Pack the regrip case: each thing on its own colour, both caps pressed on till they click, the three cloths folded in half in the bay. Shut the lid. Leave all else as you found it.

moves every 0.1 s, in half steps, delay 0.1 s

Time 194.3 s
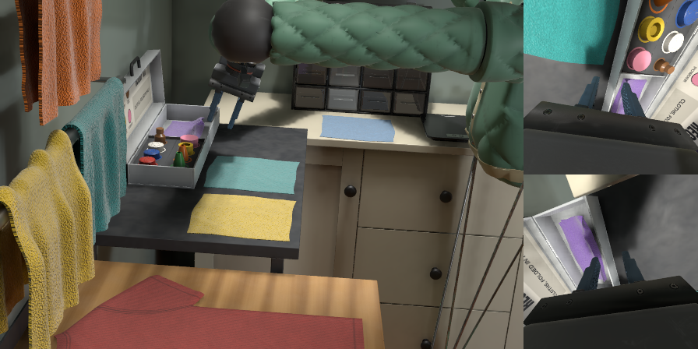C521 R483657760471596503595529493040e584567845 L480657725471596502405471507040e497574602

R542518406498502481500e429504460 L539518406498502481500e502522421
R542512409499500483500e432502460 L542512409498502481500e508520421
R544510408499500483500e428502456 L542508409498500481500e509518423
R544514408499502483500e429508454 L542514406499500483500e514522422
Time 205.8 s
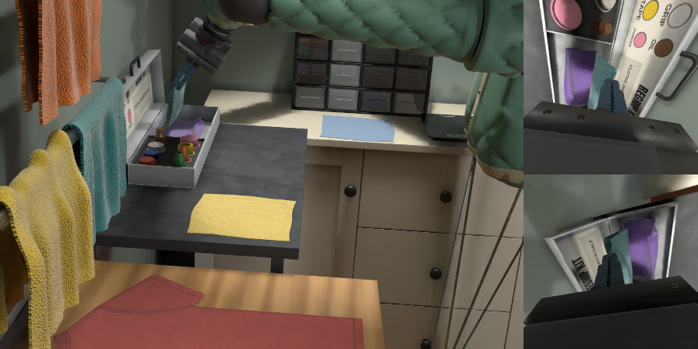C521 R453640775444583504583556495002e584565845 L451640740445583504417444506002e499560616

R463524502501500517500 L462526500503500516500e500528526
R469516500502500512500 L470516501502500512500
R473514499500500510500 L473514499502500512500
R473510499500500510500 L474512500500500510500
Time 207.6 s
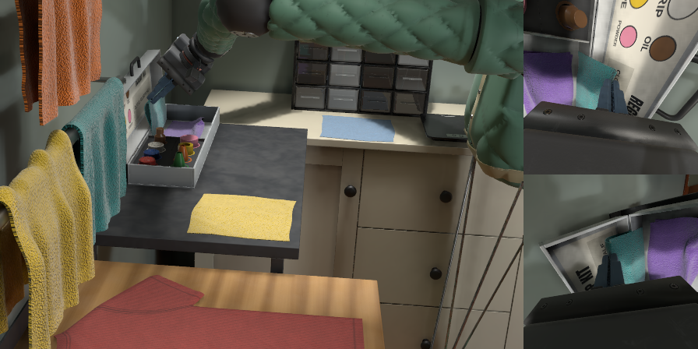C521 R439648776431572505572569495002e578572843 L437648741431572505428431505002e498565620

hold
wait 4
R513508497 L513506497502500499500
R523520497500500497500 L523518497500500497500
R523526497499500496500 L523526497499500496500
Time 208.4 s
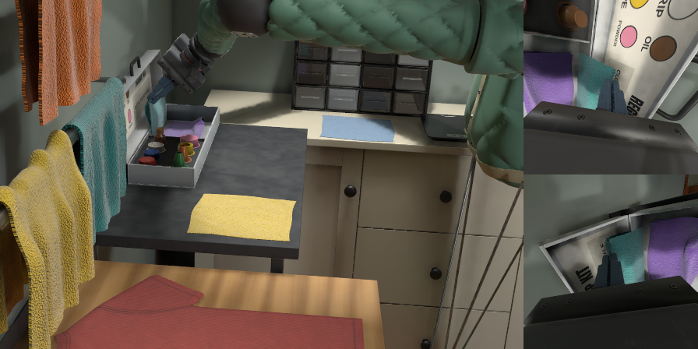C521 R440649776431572505572569495002e578572843 L437649741431572505428431505002e498566620

R513520497499500496500 L513522497499500496500
R506518498 L505518496e501522517
R502514496 L502514496e501520514
R500512497 L502512496e501520514
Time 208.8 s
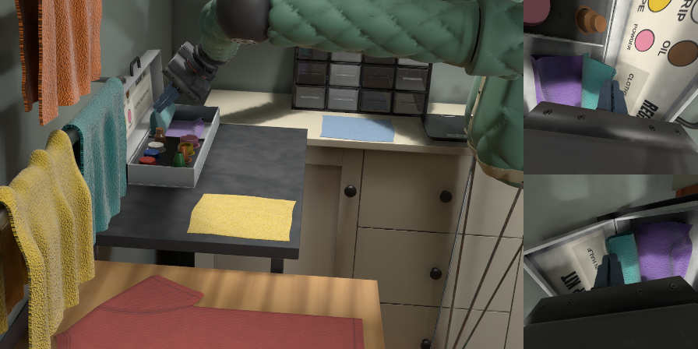C521 R443654776433574504574567495002e579574843 L440654741433574505426433505002e498569620

R503512497 L503512497
R512514498500500497500 L512514498500500497500
R519514498501500494500 L520516496499500493500
R523514497499500493500 L525516495501500492500
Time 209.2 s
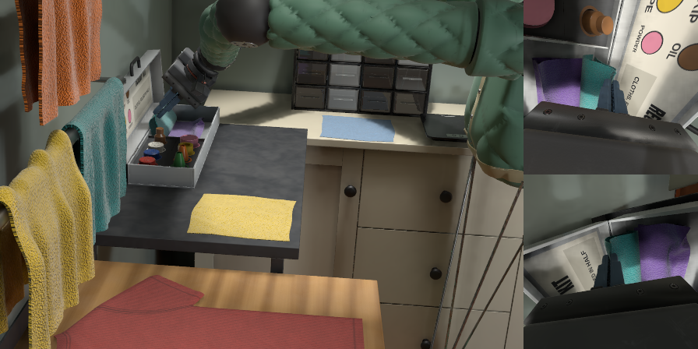C521 R443658776434575504574567495002e578576843 L441658741434575505426433505002e498570621

R525514495499500493500 L525516495499500493500
R525516495500500490500e489500496 L525516495499500493500
R525516495500500490500e488500494 L523514497498500491500
R523512497501500492500e488502494 L522512495500500490500
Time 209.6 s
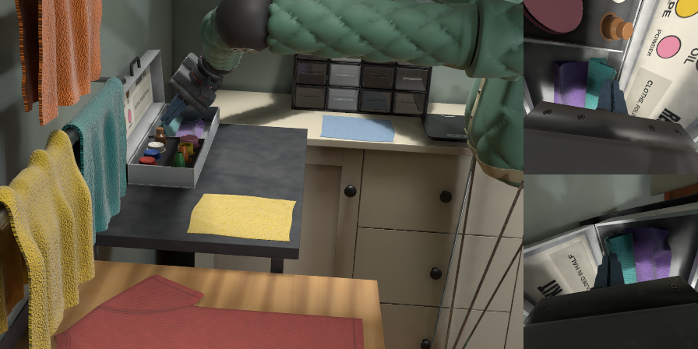C521 R448662775439579504579561495002e579575843 L446662740439579504421438505002e498573620

R525512495499500493500e493506498 L525512495501500492500
R523510497499500493500e492504496 L525512495499500493500
R523510497499500493500e490504498 L526512497499500493500
R523510497501500492500e489502496 L524510498499500493500
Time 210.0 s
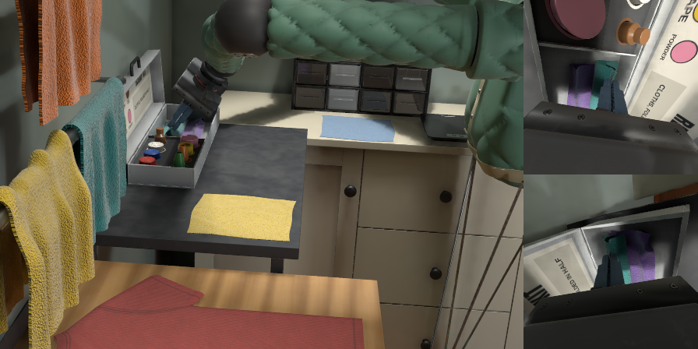C521 R453666775443582504582557495002e580575844 L451666740443582504418443506002e498575619

R525512495501500492500e490504498 L525510495499500493500
R525510495499500493500e492506496 L525510495499500493500
R527510496499500493500e493506498 L525510495499500493500
R527512496499500493500 L526510497499500493500
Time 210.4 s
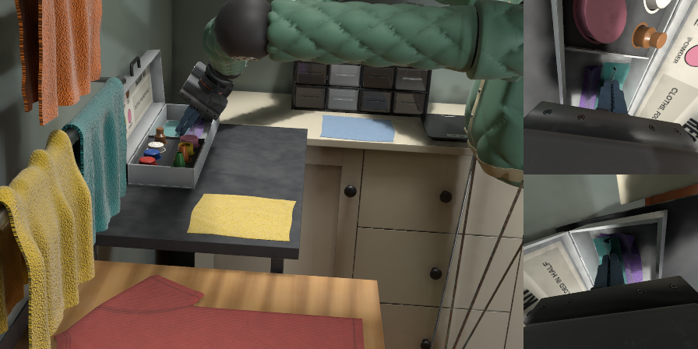C521 R458668775448585503585552494002e581575844 L455669740448585504415448506002e498577619

R523510497499500493500 L523508497499500493500
R516506497 L517506496
R509498498500500497500 L507502496500500497500
R503496497 L503498497
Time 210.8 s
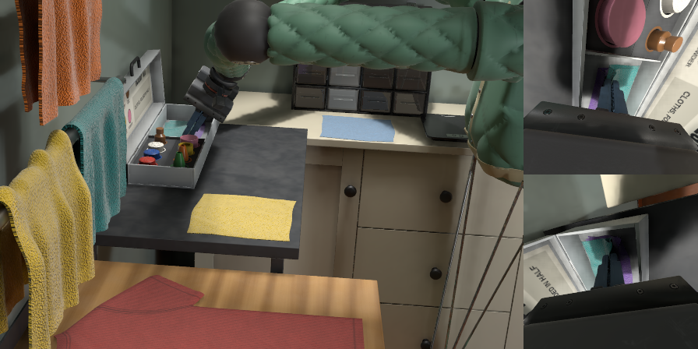C521 R461671774451587503587549494002e582575845 L459670739451587503413451506002e498578619

hold
hold
hold
R502494499500500500520 L502494499500500500520
R502492499 L502492499
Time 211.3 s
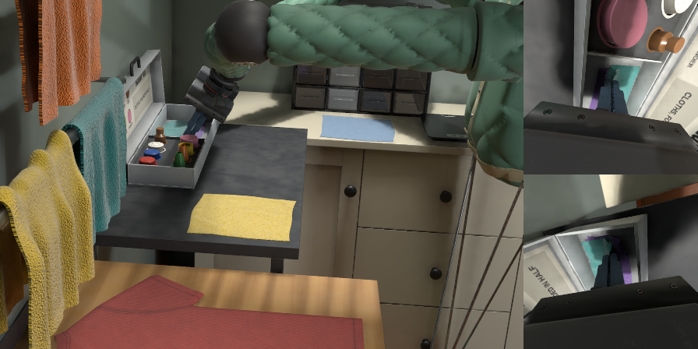C521 R462671774452587503587548494002e582575845 L459670739452588504413452506002e498578619

R502492499
R503492497 L503494497
R507486496 L507486496
R513478497 L512478496
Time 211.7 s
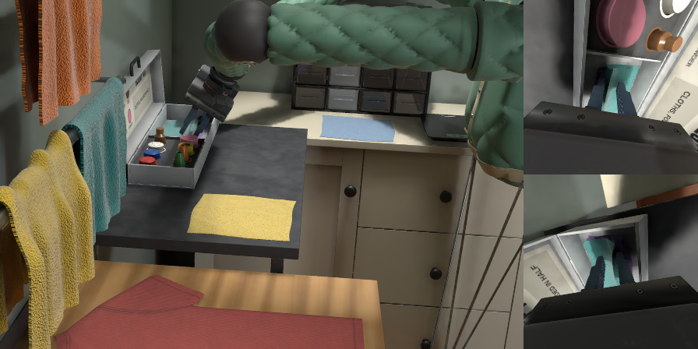C521 R462670774452587503587548494022e582575845 L459670739452588503413452506022e498578618

R516474497 L515472496e499492508
R517470496e499504498 L516470497e502488509
R526454497500500497500e507482502 L526452497500500497500e501480504
R535438495499500493500 L535438495499500493500
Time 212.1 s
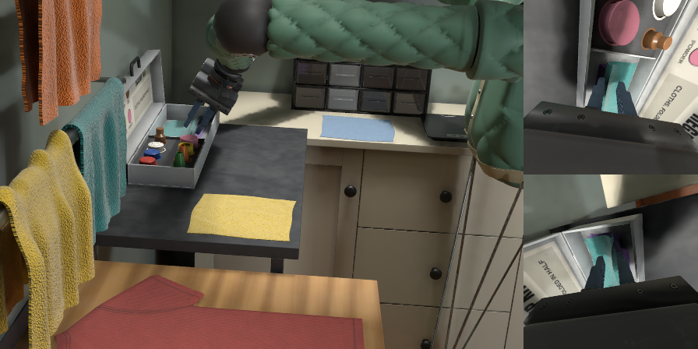C521 R465664774452588503587548494022e585574846 L462664739452588504413452506022e498574618

R526452494 L526452494
R512480496
L502498499
hold
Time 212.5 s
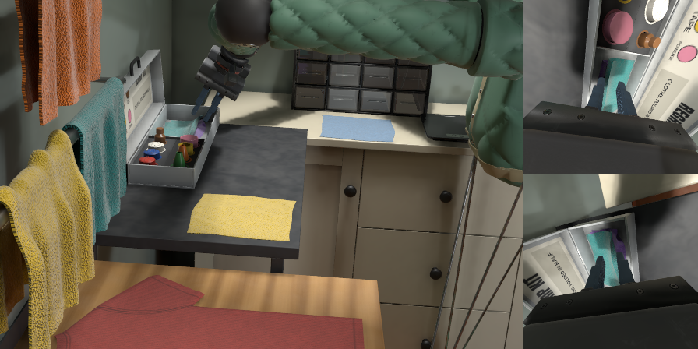C521 R469657774454589503589546494022e588570848 L466657739454589503411454506022e498569616

hold
hold
R505492496
hold
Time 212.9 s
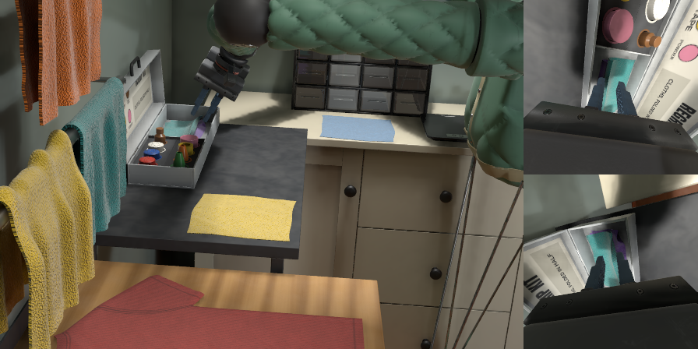C521 R469658774454589503589546494022e588570848 L466657739455589503411454506022e498569616

hold
hold
R537482482499502493518 L537482482499500493518
R572468462500502484500 L572470462500500484500
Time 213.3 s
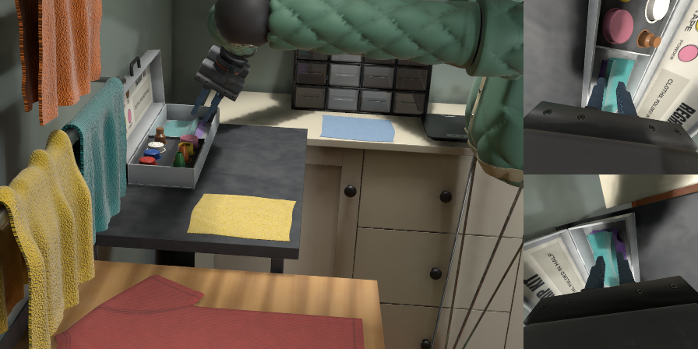C521 R469657774455589503589545494022e588570848 L466657739455589503411455506022e498569616

R581470431499502480500 L579472433499502480500e496494438
R568486409499500480500e455488480 L565486409498502478500e497500427
R559496395499500480500e438486471 L555496396498502478500e499504410
R551498394498500481500e430486464 L551500394498500481500
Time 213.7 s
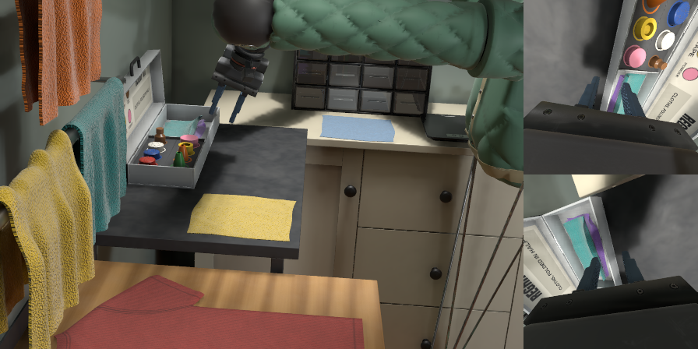C521 R486653756468595503595532493040e584567845 L483653721469595503405469508040e497567597

R536504398497502484500 L536504398499500486500
R522510397498500488500 L520508398498500488500
R513512396500500490500 L511512396498500488500
R509510397500500490500e411502441 L509510397498500491500e515512411
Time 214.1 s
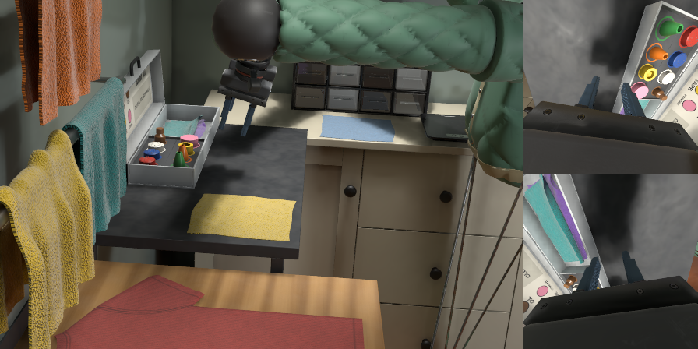C521 R491655738476597502597524492040e573566839 L488655703477597502403477508040e499567582

R509510394498500491500e410500434 L509510394498500491500e519508410
R509510397499500493500e414506433 L511510396498502491500e523510411
R512510397498502491500e416510429 L511512396498500491500e526512409
R510510399498502491500e422514429 L509510400498500491500e529512415
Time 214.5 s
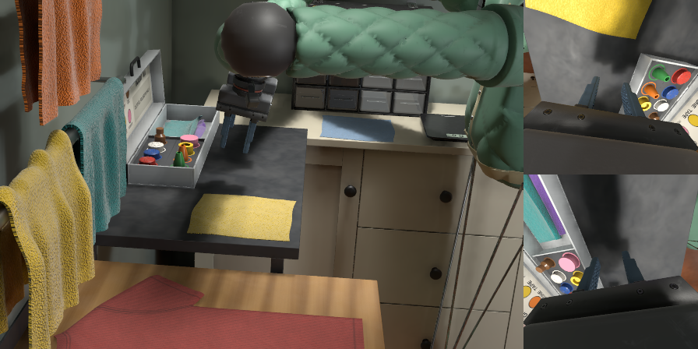C521 R493658717483598502598517492040e555566827 L489658682483599502402483509040e504568562

R510510399498500491500e421514422 L508510398498500491500e535512413
R509512397499500493500e424518420 L509512397500500490500e539512409
R509508397499500493500e427516417 L510510399501500492500e543510413
R511510396498500491500e429520413 L509512397499500493500e547512415
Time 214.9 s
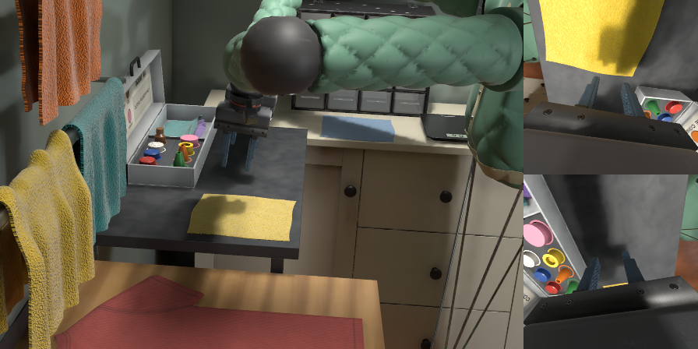C521 R494660696489599501599511491040e540567812 L491660661489599501401489509040e511569543

R509510397498500491500e436522412 L509510397498500491500e546512421
R510512399499500493500e440526410 L509512397498500491500e551510420
R509510400499500493500e444526409 L509510400498500491500e552510427
R510516402499500493500e450530410 L508514403498500491500e551514433
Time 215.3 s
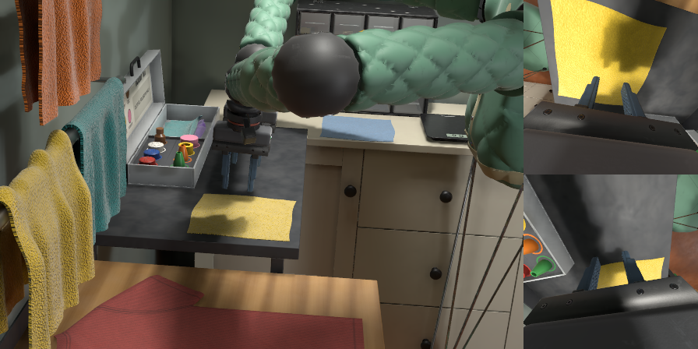C521 R496663672496600501599504491040e524571789 L493664637496600501401496509040e526571520

R509540410499500493500e453544414 L508538411499500493500e547526441
R506560428498500494500e465552425 L506560428499500496500e532530461
R503558459 L504560458
R501538489 L503538487
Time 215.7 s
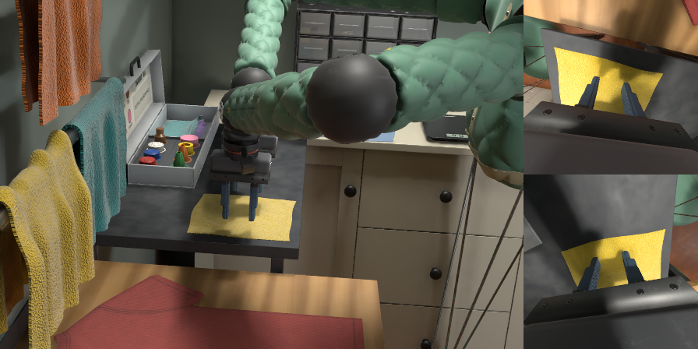C521 R498673657500600501600500490040e518577776 L494673622500600501400500509040e533574511

R503516503 L503516503
R504508505 L504506505
R503504500 L503504500
R503502500 L502504499
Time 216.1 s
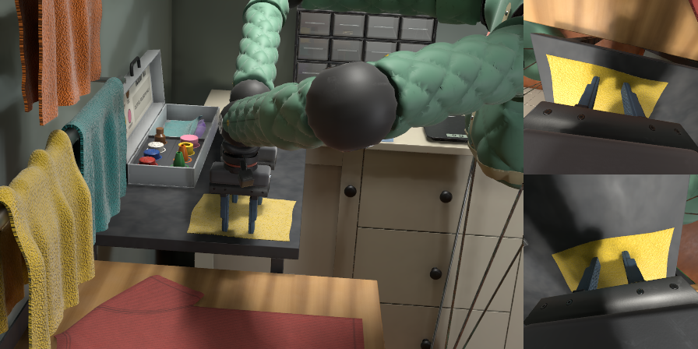C521 R498677657500600500600500490040e517581774 L494677622500600500400500509040e534577510

R503502500
hold
hold
R501502502500500500494 L503504500499502498494
hold
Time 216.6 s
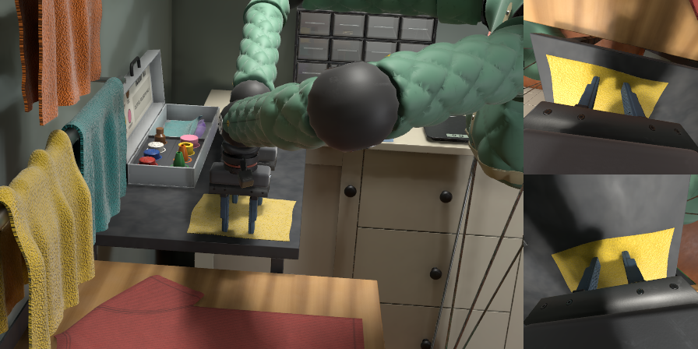C521 R498677656500600500600500491040e517581774 L494677622500600500400500510036e534577510

L503504500500500500497
hold
R503502500500500500494 L503504500500500500494
L503504500
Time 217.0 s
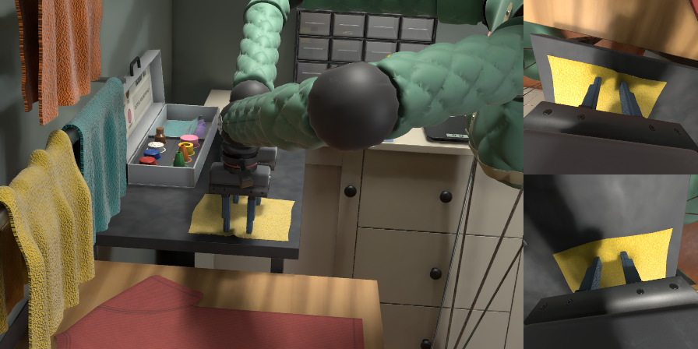C521 R498677656500600500600500490029e517581774 L494677622500600501400500510029e534577510

R501502502498500501497
hold
R501502502500500500494 L503504500500500500494
hold
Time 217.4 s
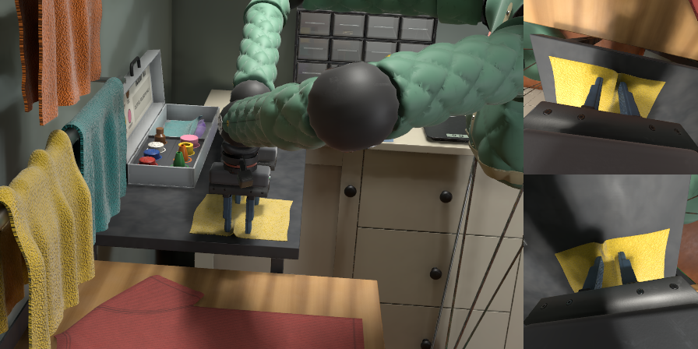C521 R498677656500600500600500491022e517581774 L494677622500600501400500510024e534577510

L503504500500500500497
hold
R503502503500500500494 L503504500500500500494
hold
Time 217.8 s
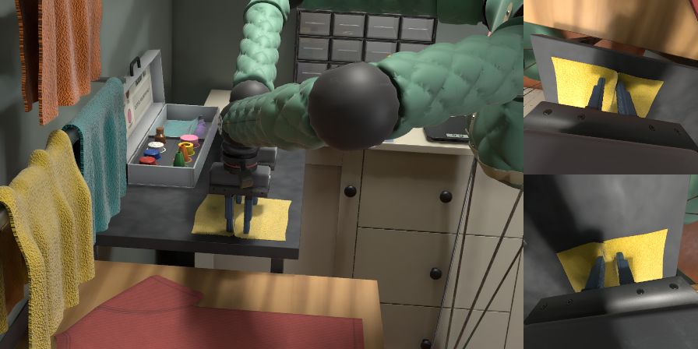C521 R497677656500600500600500490017e517581774 L494677621500600501401500510017e534577510

hold
hold
R504502502500500500494 L503504500499500498494
hold
R501502502500500500497 L504504502500498500497
